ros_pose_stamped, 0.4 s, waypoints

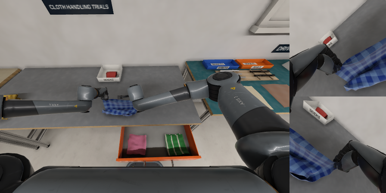R 540 61 923, 0 0 -100, 100 0 0, 0, tips 15 36 124, 24 49 125, 6 53 125, -13 47 121. L 546 279 923, 2 1 -100, -100 0 -2, 0, tips 14 -41 123, 23 -47 124, 6 -52 126, -13 -47 121. Base. Head 0 52. Camera 126 0 1484, 62 0 -79, 0 -100 0
right_pose: {position: {x: 0.5402, y: 0.0615, z: 0.9230}, orientation: {x: -0.707, y: -0.707, z: 0.002, w: 0.001}}
right_gripper: {position: 0.0000}
right_thumb: {thumb_x: 0.0154, thumb_y: 0.0365, thumb_z: 0.1238}
right_index: {index_x: 0.0237, index_y: 0.0494, index_z: 0.1246}
right_middle: {middle_x: 0.0056, middle_y: 0.0533, middle_z: 0.1255}
right_ring: {ring_x: -0.0126, ring_y: 0.0474, ring_z: 0.1212}
left_pose: {position: {x: 0.5465, y: 0.2789, z: 0.9225}, orientation: {x: -0.707, y: 0.707, z: -0.003, w: 0.009}}
left_gripper: {position: 0.0000}
left_thumb: {thumb_x: 0.0140, thumb_y: -0.0413, thumb_z: 0.1226}
left_index: {index_x: 0.0235, index_y: -0.0470, index_z: 0.1237}
left_middle: {middle_x: 0.0056, middle_y: -0.0518, middle_z: 0.1257}
left_ring: {ring_x: -0.0126, ring_y: -0.0474, ring_z: 0.1212}
base: {forward: 0.0000, left: 0.0000, turn_left: 0.000}
head: {pan: -0.002, tilt: 0.908}

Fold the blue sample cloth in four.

right_pose: {position: {x: 0.5610, y: 0.0440, z: 0.9707}, orientation: {x: -0.707, y: -0.707, z: 0.003, w: 0.000}}
right_thumb: {thumb_x: 0.0185, thumb_y: 0.0543, thumb_z: 0.1172}
right_index: {index_x: 0.0228, index_y: 0.0396, index_z: 0.1200}
right_middle: {middle_x: 0.0056, middle_y: 0.0469, middle_z: 0.1223}
right_ring: {ring_x: -0.0121, ring_y: 0.0474, ring_z: 0.1212}
left_pose: {position: {x: 0.5661, y: 0.2621, z: 0.9708}, orientation: {x: -0.707, y: 0.707, z: -0.004, w: 0.009}}
left_thumb: {thumb_x: 0.0190, thumb_y: -0.0545, thumb_z: 0.1173}
left_index: {index_x: 0.0227, index_y: -0.0391, index_z: 0.1208}
left_middle: {middle_x: 0.0056, middle_y: -0.0450, middle_z: 0.1222}
left_ring: {ring_x: -0.0130, ring_y: -0.0472, ring_z: 0.1212}
head: {pan: 0.000, tilt: 0.908}
